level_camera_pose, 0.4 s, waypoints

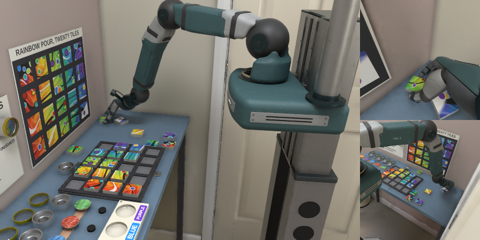R -316 577 1277, -64 76 -12, -19 0 98, 32, tips 15 14 125, 15 79 125, 6 44 74. Base. Camera 593, 1 41 91, 100 -2 0
R421644569436576488481500598032t500500500i500500500m500500500 B500500500

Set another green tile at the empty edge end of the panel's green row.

R421644569436576488481500598011t500510499i501489499m500500498
